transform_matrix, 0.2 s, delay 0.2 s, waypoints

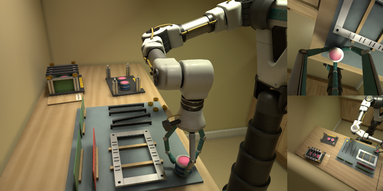R 416 112 39, 0 0 -100, -25 -97 0, 51, tips 0 -30 199, 28 16 200, -28 17 200. Base. Camera 683 558 521, -26 -86 -44, -96 28 1
matrix: 0.969 -0.245 0.003 0.416 -0.245 -0.969 0.003 0.112 0.002 -0.004 -1.000 0.039; gripper: 0.051; thumb: 0.000 -0.030 0.199; index: 0.028 0.016 0.200; middle: -0.028 0.017 0.200
base: 0.000 0.000 0.000

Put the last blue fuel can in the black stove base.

matrix: 0.971 -0.237 0.004 0.417 -0.237 -0.971 0.002 0.100 0.003 -0.002 -1.000 0.066; gripper: 0.034; thumb: 0.000 -0.015 0.195; index: 0.005 0.003 0.193; middle: -0.006 0.003 0.193
